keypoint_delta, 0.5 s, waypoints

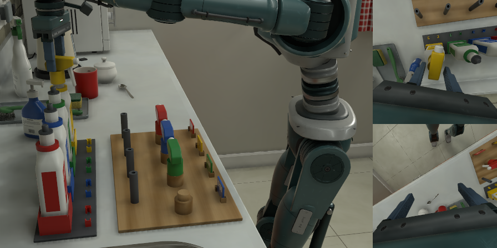R 6 251 1557, 0 100 0, -14 0 -99, 110. L -319 329 1181, 0 100 0, -18 0 -98, 45. Base. Camera 569, 0 38 92, 100 0 0

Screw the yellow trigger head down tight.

R500500500 L500484501506500493493500506
